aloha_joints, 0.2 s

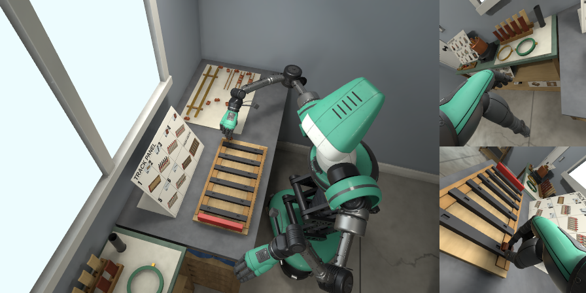R joints 88 89 -68 115 119 -57 -46, 486 -278 886, 12 10 -99, 44 89 14, 3, tips 15 32 124, 16 56 125, 6 45 63, -10 43 56, -22 41 51. L joints 65 56 -1 111 55 -113 25, 515 386 1026, 1 -1 -100, -99 -17 -1, 96, tips 15 12 123, 21 -106 124, 4 -106 125, -13 -107 122, -28 -104 102. Torso joints 135. Base. Camera 662 646 2046, -8 -60 -80, -99 14 0
[1.130, 0.975, -0.026, 1.934, 0.967, -1.975, 0.440, 1.00, 0.015, 0.012, 0.123, 0.021, -0.106, 0.124, 0.004, -0.106, 0.125, -0.013, -0.107, 0.122, -0.028, -0.104, 0.102, 1.544, 1.554, -1.189, 2.007, 2.083, -1.001, -0.806, 0.04, 0.015, 0.032, 0.124, 0.016, 0.056, 0.125, 0.006, 0.045, 0.063, -0.010, 0.043, 0.056, -0.022, 0.041, 0.051, 0.135, 0.000, 0.000, 0.000]

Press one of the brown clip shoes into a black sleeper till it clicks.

[1.130, 0.975, -0.025, 1.935, 0.968, -1.975, 0.441, 1.00, 0.015, 0.012, 0.123, 0.021, -0.106, 0.124, 0.004, -0.106, 0.125, -0.013, -0.107, 0.122, -0.028, -0.104, 0.102, 1.516, 1.540, -1.205, 2.023, 2.070, -0.966, -0.827, 0.00, 0.016, 0.042, 0.121, 0.018, 0.046, 0.122, 0.006, 0.045, 0.063, -0.010, 0.043, 0.057, -0.022, 0.041, 0.051, 0.135, 0.000, 0.000, 0.000]
